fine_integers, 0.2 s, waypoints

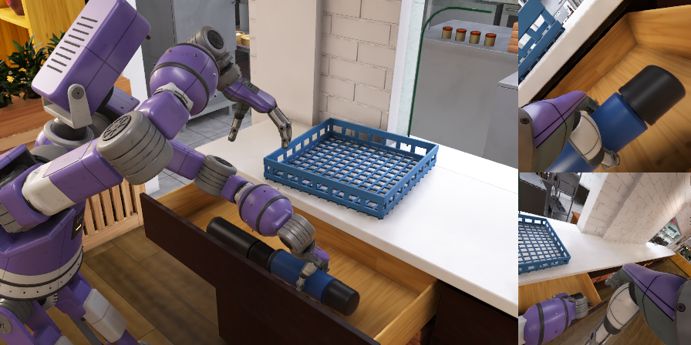R 482 56 537, 0 0 -100, 100 0 0, 96, tips 15 -12 123, 21 106 124, 4 106 125, -13 107 122. L 599 130 86, -20 -3 -98, -57 -81 14, 64, tips 15 -7 124, 21 -85 125, 4 -87 125, -12 -88 122. Camera 663 -921 991, -16 86 -48, 98 17 -2
48162,5582,53699,22201,22219,5,9600,1492,-1201,12307,2112,10563,12425,394,10631,12533,-1256,10666,12163,59901,12954,8649,28908,-9381,-2790,6366,1511,-704,12414,2096,-8481,12507,381,-8658,12541,-1242,-8824,12188

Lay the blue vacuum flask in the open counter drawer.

48134,5575,53720,22200,22219,9,9600,1492,-1200,12307,2113,10562,12425,393,10631,12533,-1256,10666,12164,60009,13059,6148,28938,-9401,-2702,4887,1580,-3984,11899,2099,-6633,12326,396,-7729,12432,-1257,-8339,12189
